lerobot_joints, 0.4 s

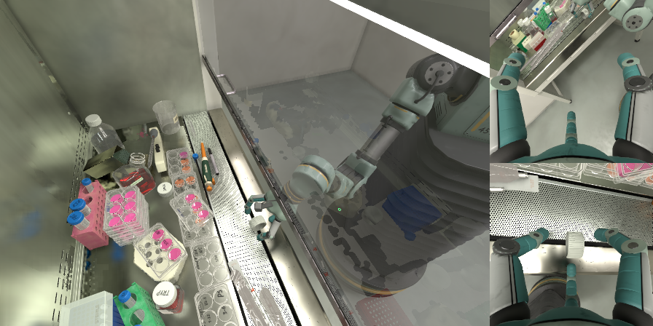R joints 30 13 26 105 106 144 -118, 482 -516 45, 25 -40 -88, -92 -39 -8, 79, tips 0 -47 147, 40 24 146, -41 24 147. L joints 59 46 -55 142 -136 68 -83, 403 19 229, 34 -79 -50, -91 -41 2, 142, tips 0 82 147, 71 -41 147, -71 -41 147. Torso joints 341. Camera 792 -430 677, -60 -27 -76, -42 91 1
{"right_j1.pos": 29.9, "right_j2.pos": 12.9, "right_j3.pos": 26.4, "right_j4.pos": 104.9, "right_j5.pos": 106.3, "right_j6.pos": 143.8, "right_j7.pos": -117.9, "right_grip.pos": 55, "right_thumb_x.pos": 0.0, "right_thumb_y.pos": -47.3, "right_thumb_z.pos": 146.7, "right_index_x.pos": 40.5, "right_index_y.pos": 24.1, "right_index_z.pos": 146.3, "right_middle_x.pos": -41.1, "right_middle_y.pos": 24.0, "right_middle_z.pos": 146.7, "left_j1.pos": 59.2, "left_j2.pos": 45.8, "left_j3.pos": -54.9, "left_j4.pos": 142.2, "left_j5.pos": -135.9, "left_j6.pos": 68.1, "left_j7.pos": -83.1, "left_grip.pos": 100, "left_thumb_x.pos": 0.0, "left_thumb_y.pos": 82.0, "left_thumb_z.pos": 146.6, "left_index_x.pos": 71.1, "left_index_y.pos": -41.0, "left_index_z.pos": 146.5, "left_middle_x.pos": -71.1, "left_middle_y.pos": -41.1, "left_middle_z.pos": 146.5, "t1.pos": 340.5}

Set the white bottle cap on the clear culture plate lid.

{"right_j1.pos": 30.7, "right_j2.pos": 11.0, "right_j3.pos": 41.1, "right_j4.pos": 108.2, "right_j5.pos": 117.6, "right_j6.pos": 142.7, "right_j7.pos": -107.5, "right_grip.pos": 56, "right_thumb_x.pos": 0.0, "right_thumb_y.pos": -47.3, "right_thumb_z.pos": 146.8, "right_index_x.pos": 40.4, "right_index_y.pos": 24.2, "right_index_z.pos": 146.5, "right_middle_x.pos": -40.9, "right_middle_y.pos": 24.0, "right_middle_z.pos": 146.7, "left_j1.pos": 59.2, "left_j2.pos": 45.7, "left_j3.pos": -54.9, "left_j4.pos": 142.2, "left_j5.pos": -135.9, "left_j6.pos": 68.1, "left_j7.pos": -83.1, "left_grip.pos": 100, "left_thumb_x.pos": 0.0, "left_thumb_y.pos": 82.0, "left_thumb_z.pos": 146.6, "left_index_x.pos": 71.1, "left_index_y.pos": -41.0, "left_index_z.pos": 146.5, "left_middle_x.pos": -71.1, "left_middle_y.pos": -41.1, "left_middle_z.pos": 146.5, "t1.pos": 340.5}
